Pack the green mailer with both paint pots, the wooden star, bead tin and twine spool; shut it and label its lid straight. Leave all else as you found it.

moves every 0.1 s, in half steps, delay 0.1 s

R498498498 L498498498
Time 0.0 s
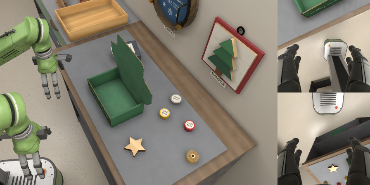C553 R428680323500600500490500599126t518426647i518574647m482574647r482426647e364645289 L422683400500600500510500401126t518574647i518426647m482426647r482574647e352646384

B503500505
R498500500 B512499516
B524499532
B535499547
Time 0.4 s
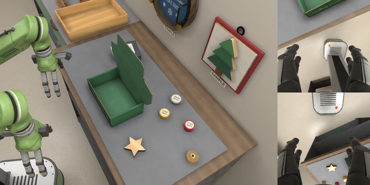C553 R431679327500600500485500599126t518426647i518574647m482574647r482426647e371645291 L422682404501600500515500401126t518574647i518426647m482426647r482574647e354646385

B543500559
B549500568
B552500572
B551500571
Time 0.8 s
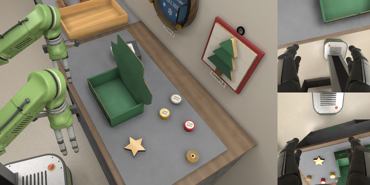C553 R452680350500600500467500594126t518426647i518574647m482574647r482426647e398645302 L428683423500600500533500406126t518574647i518426647m482426647r482574647e363646391

B548500566
B542499557
B533499545
B521499531
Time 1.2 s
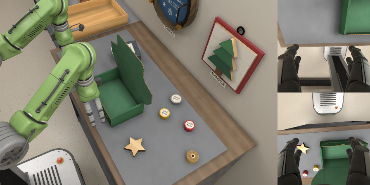C553 R465680373499600500451500587126t518426647i518574647m482574647r482426647e420645316 L429683442500600500549500413126t518574647i518426647m482426647r482574647e370646398

B510500515
hold
hold
R498498496 L498498498
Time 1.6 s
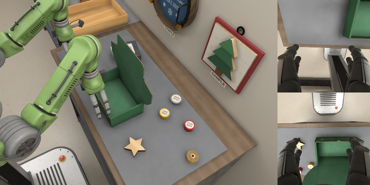C553 R465679376500600500449500586126t518426647i518574647m482574647r482426647e422644318 L428682444500600500551500414126t518574647i518426647m482426647r482574647e371646399

hold
hold
hold
hold
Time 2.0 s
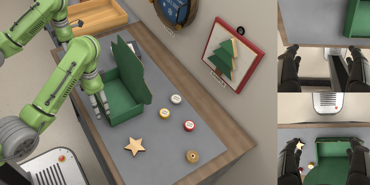C553 R466680376500600500449500586126t518426647i518574647m482574647r482426647e423645318 L428683444500600500551500414126t518574647i518426647m482426647r482574647e371646399

hold
hold
B502500500
B509500500
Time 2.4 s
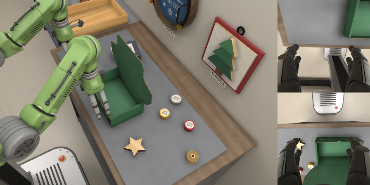C553 R465680376500600500449500586126t518426647i518574647m482574647r482426647e423645318 L428682444500600500551500414126t518574647i518426647m482426647r482574647e371646399

B518500500
B519500500
B511500500
hold
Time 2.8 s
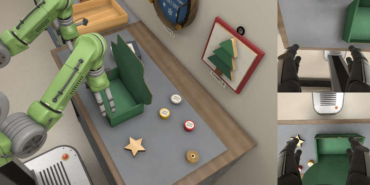C553 R472680380499600499449500586126t518426647i518574647m482574647r482426647e428645322 L435683448499600500551500414126t518574647i518426647m482426647r482574647e377646402

hold
hold
hold
hold
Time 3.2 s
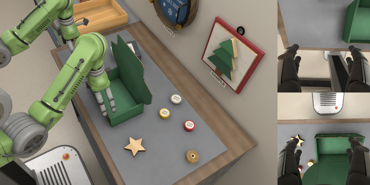C553 R470679379500600500449500586126t518426647i518574647m482574647r482426647e428645321 L432682446500600500551500414126t518574647i518426647m482426647r482574647e376646402

hold
hold
hold
hold
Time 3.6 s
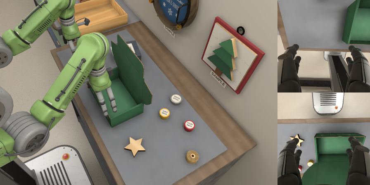C553 R472680380500600500449500586126t518426647i518574647m482574647r482426647e428645322 L434683448500600500551500414126t518574647i518426647m482426647r482574647e377646402

hold
R498502498 L498502498
R500516500e502516502 L500516500e502516502
R502534500e500534500 L502534500e500532500
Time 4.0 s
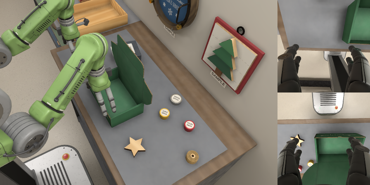C553 R471681379500600500449500586126t518426647i518574647m482574647r482426647e428646322 L433684447500600500551500414126t518574647i518426647m482426647r482574647e377647402

R500548500e500546500 L500546500e500546500
R498550498e500550500 L500550498e500550500
R498548498e500550500 L498548498e500548500
R498544498e500546500 L498544498e500546500
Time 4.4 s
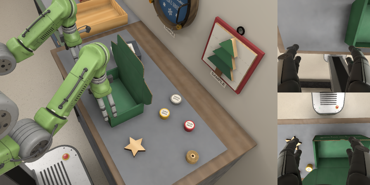C553 R471692379500600500449500586126t518426647i518574647m482574647r482426647e428656322 L434695447500600500551500414126t518574647i518426647m482426647r482574647e377657402

R498540498e500542500 L498540498e500544500
R500530498e502534502 L498530498e502536502
R500514498e502518502 Le502518502
Re500504500
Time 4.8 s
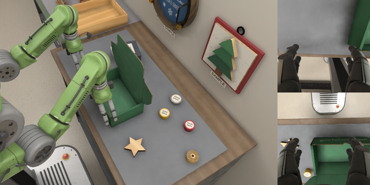C553 R471698379500600500449500586126t518426647i518574647m482574647r482426647e428663322 L434701447500600500551500414126t518574647i518426647m482426647r482574647e377665402

hold
hold
hold
R519484488504496498500t500502500i500498500m500498500r500502500 L506500503502512498500t500498500i500502500m500502500r500498500
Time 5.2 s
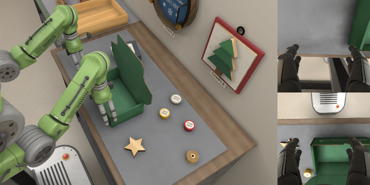C553 R471698379500600500449500586126t518426647i518574647m482574647r482426647e428663322 L434701447500600500551500414126t518574647i518426647m482426647r482574647e377664402

R543474475509494495500t500508500i500492500m500492500r500508500 L513498506505526493500t500492500i500508500m500508500r500492500
R571484457515490492500t500512500i500488500m500488500r500512500 L519496510507540491500t500488500i500512500m500512500r500488500
R592504444519486490500t500511500i500489500m500489500r500511500 L522494513507548489500t500489500i500511500m500511500r500489500
R604522441519484490500t500508500i500489500m500489500r500510500 L522492515507554489500t500492500i500511500m500511500r500489500e509512509
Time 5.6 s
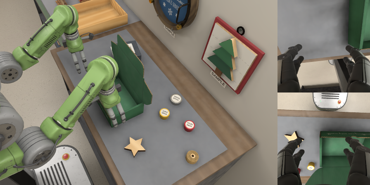C553 R485696372504599510442494581108t518438647i518562647m482562647r482438647e430666320 L438700450506600503527501404108t518562647i518438647m482438647r482562647e379669404

R608530445519484488500t500505500i500489500m500489500r500511500e516526500 L522492515509556491500t500494500i500511500m500511500r500489500e507506507
R609534450515486488500t500505500i500489500m500489500r500511500e509506495 L520492514509556493500t500495500i500511500m500511500r500489500e507504507
R612532458513486490500t500506500i500491500m500491500r500510500 L518490514509556493500t500495500i500511500m500511500r500489500e507500507
R615532470507488493500t500507500i500496500m500496500r500504500e535502504 L516492514509556495500t500493500i500511500m500511500r500489500e507500509
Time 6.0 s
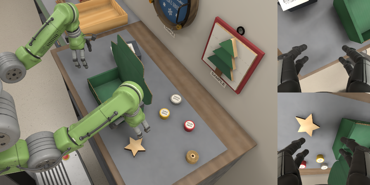C553 R509703362508597523433489573088t518445647i518549647m482549647r482451647e437669320 L442699453514599505486507401088t518555647i518451647m482451647r482549647e380669405

R619528487502490496500t500508500i500497500m500497500r500503500 L516492514509558495500t500492500i500511500m500511500r500489500e509500509
R617518518492492503500t500500499i500494500m500494500r500506500 L516490512510558497500t500491500i500511500m500511500r500489500e511498511
R610508547487494508500t500510500i500478498m500478498r500522498 L514490512508556497500t500491500i500512500m500512500r500488500
R592500579483498508500t500501500i500500499m500500499r500500499 L512488515508556497500t500491500i500512500m500512500r500488500
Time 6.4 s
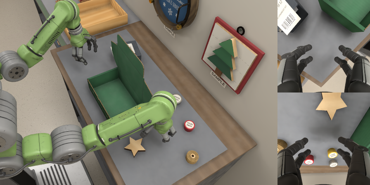C553 R534707364504598520429489569073t518452647i518540647m482540647r482460647e460663327 L446697456518598505447514416064t518544647i518464647m482464647r482536647e382669408

R573494602485500506500t500502500i500506500m500506500r500494500 L510488515510558497500t500491500i500512500m500512500r500488500e512496513
R554490614490500499500 L510488513510556497500t500489500i500512500m500512500r500488500
R543490620494498497500 L509488511508556497500t500488500i500506500m500506500r500494500
R535494619499498494500 L509486511508556499500t500487500i500505500m500505500r500495500
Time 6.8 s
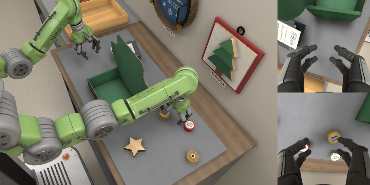C553 R547707386501599511428493569076t518454647i518546647m482546647r482455647e478651343 L449695459522598503418520446037t518531647i518477647m482477647r482523647e385669411

R530500615503498492500 L509486511510556499500t500497499i500506499m500506499r500494499e514486514
R522508596 L509488511510554497500t500489496i500519493m500519493r500481493
R513510571503498494500 L509488507508548497500t500495500i500501500m500501500r500499500
R503506540 L507488505506538499500t500493499i500506498m500506498r500494498
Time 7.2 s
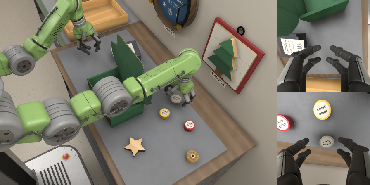C553 R553708406505599512427495568076t518454647i518546647m482546647r482454647e486642356 L452692462524597500404523483014t518519645i518489644m482489644r482511644e387667414

L504492502504526500500t500501502i500491503m500491503r500509503
L500496500502514500500t500501501
hold
R496498500502500500500
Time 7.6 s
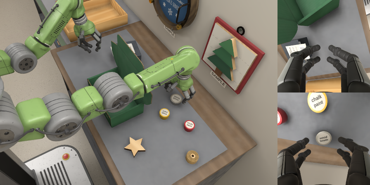C553 R553708408506599513427495568076t518454647i518546647m482546647r482454647e485642357 L452691462523597498403523496023t518520647i518481646m482481646r482519646e388666415

hold
R498498498
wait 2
L498496496
R496498497
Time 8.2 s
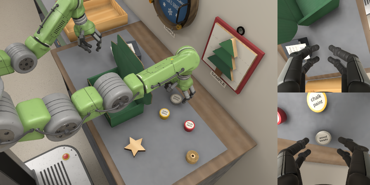C553 R553708408506599513427495568076t518454647i518546647m482546647r482454647e485642356 L452691462524597499403523495023t518520647i518480647m482480647r482520647e388666415

hold
R498498496
hold
hold
R496516497t500505500i500495500m500495500r500505500
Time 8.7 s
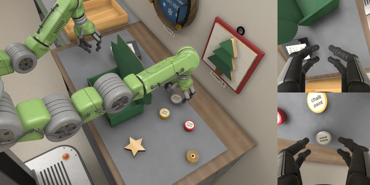C553 R553708408506599513427495568076t518454647i518546647m482546647r482454647e485642356 L452691462523597499403523495023t518520647i518480647m482480647r482520647e388666415

R494532497 L498498498
R496540497t500505500
R496538498t500505500i500495500m500495500r500505500
R496534498t500505500i500495500m500495500r500505500
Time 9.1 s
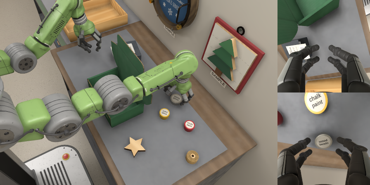C553 R553715408505599513427495568066t518459647i518541647m482541647r482459647e485645356 L452691462524597499403523495023t518520647i518480647m482480647r482520647e388666415

R498526498t500505500i500495500m500495500r500505500
R498514498t500505500i500495500m500495500r500505500
R498508496t500505500i500495500m500495500r500505500
Rt500505500i500495500m500495500r500505500
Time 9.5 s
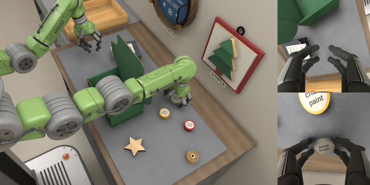C553 R553720408506599513427495568054t518465647i518536647m482536647r482464647e486646357 L452691462524597499403523495023t518520647i518480647m482480647r482520647e388666415

R496502498t500505500i500495500m500495500r500505500
Rt500505500i500495500m500495500r500505500
Rt500506500i500494500m500494500r500506500
Ri500494500m500494500r500506500
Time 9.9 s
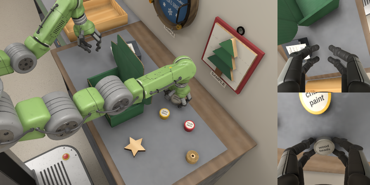C553 R553720408506599513427495568046t518468647i518530647m482530647r482470647e486646357 L452691462524597499403523495023t518520647i518480647m482480647r482520647e388666415

Rt500506500i500499500m500499500r500501500
Rt500506499
R495498495t500502499i500497499m500497499r500504499e500512498 L500494500e502498502
R496478482t500507498i500488497m500488497r500512497e496520486 L506474503504508498500e509486507
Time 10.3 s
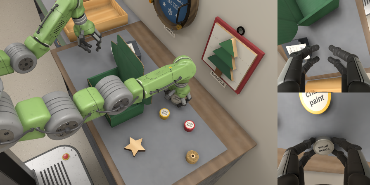C553 R553720408506599513427495568042t518472647i518529647m482529647r482470647e485647356 L452691462524597499403523495023t518520647i518480647m482480647r482520647e388666415

R498454464502500504500t500511497i500480494m500480494r500519495e497520474 L517454508509518495500
R496438436505498507500i500482495m500482495r500518495 L532452516515532492500
R491438408505498509500t500512497i500482495m500482495r500520494 L543466523519542492500
R487440395505500509500t500513496i500481494m500480494r500522493 L550480526521550491500
